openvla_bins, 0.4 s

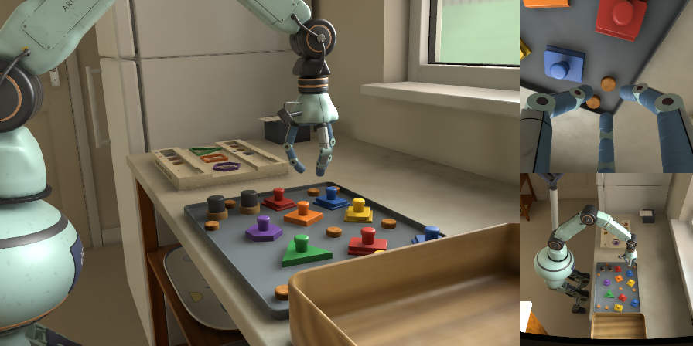R 111 -14 1019, 4 97 26, -30 -23 93, 37, tips 0 -26 147, 23 13 147, -23 13 147. Base. Camera 321, -5 -96 -26

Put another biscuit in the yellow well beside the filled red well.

128 146 133 128 128 128 67 128 128 128 128 128 128 128 128 128 128 128 128
